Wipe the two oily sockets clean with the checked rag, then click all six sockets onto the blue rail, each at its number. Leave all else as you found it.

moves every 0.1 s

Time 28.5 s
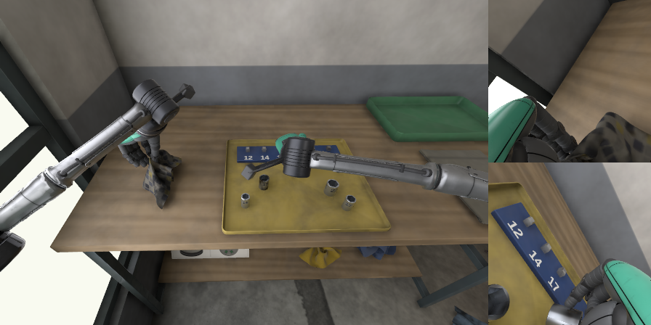C543 R531608363532591525481481596012t515530624i515568625m507544563r490541557l478541551e595551290 L439598358500600500588500452000t514464625i519449626m503450626r488453622l472451609e408569282 E499539

R497502500500487474500t501516495r500501499
R497502499500487474500
R497503499499488476500
R498502499499491482500e489494507
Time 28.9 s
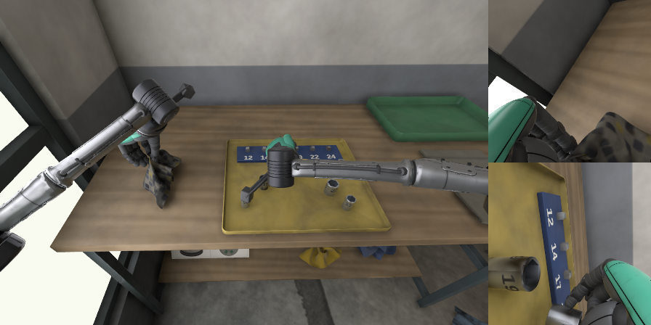C543 R531609363561571534456495589012t515530624i515568625m507545563r490542556l478541551e588549294 L439598358500600500588500452000t514464625i519449626m503450626r488453622l472451609e408569282 E499539

R499501499500494489500
R500500499500497494500
R500501499500499498500
hold
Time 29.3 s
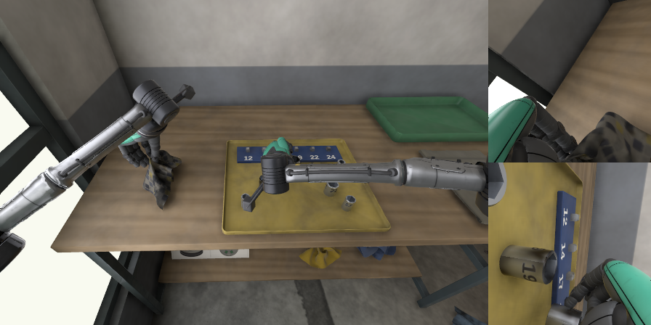C543 R531610363567564538450500587012t515530624i515568625m507545563r490542556l478541551e586548296 L439598358500600500588500452000t514464625i519449626m503450626r488453622l472451609e408569282 E499539

hold
hold
R497502497501500498500
R494505495503500495500
R493509494504500494500
